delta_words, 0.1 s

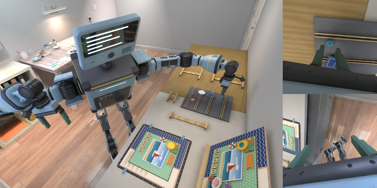R -453 573 505, 21 97 -13, -98 22 4, 110. L 553 753 896, 1 100 0, -62 0 -79, 29. Base. Camera 819, -4 63 77, 100 7 0

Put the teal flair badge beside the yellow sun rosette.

R right 0 L down 6 cw 1 B500500500
